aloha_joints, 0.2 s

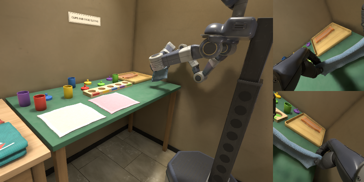R joints 17 36 -11 100 12 -94 1, 562 -236 169, 7 4 -100, 100 0 7, 4, tips 15 35 124, 21 54 126, 4 53 126, -12 47 121, -28 50 110. L joints 9 70 -73 85 31 -87 68, 562 -32 171, 7 -5 -100, -100 0 -7, 5, tips 15 -34 125, 21 -54 126, 4 -54 126, -12 -47 122, -28 -49 109. Torso joints 576. Base. Camera -140 1089 417, 59 -74 -33, -77 -64 7
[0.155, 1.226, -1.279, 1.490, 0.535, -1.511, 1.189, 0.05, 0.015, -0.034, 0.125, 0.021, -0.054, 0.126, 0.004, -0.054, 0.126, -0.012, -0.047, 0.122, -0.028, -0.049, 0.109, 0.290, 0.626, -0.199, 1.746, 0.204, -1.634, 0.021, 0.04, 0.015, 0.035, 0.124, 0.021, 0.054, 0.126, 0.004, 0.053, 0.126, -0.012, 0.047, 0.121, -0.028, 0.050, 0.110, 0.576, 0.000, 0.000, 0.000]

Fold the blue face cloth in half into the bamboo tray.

[0.154, 1.253, -1.266, 1.512, 0.548, -1.539, 1.193, 0.00, 0.015, -0.037, 0.124, 0.020, -0.051, 0.125, 0.004, -0.053, 0.125, -0.012, -0.047, 0.122, -0.028, -0.049, 0.109, 0.288, 0.656, -0.196, 1.767, 0.209, -1.674, 0.030, 0.00, 0.015, 0.038, 0.124, 0.021, 0.051, 0.125, 0.004, 0.052, 0.125, -0.012, 0.047, 0.121, -0.028, 0.050, 0.110, 0.575, 0.000, 0.000, 0.000]
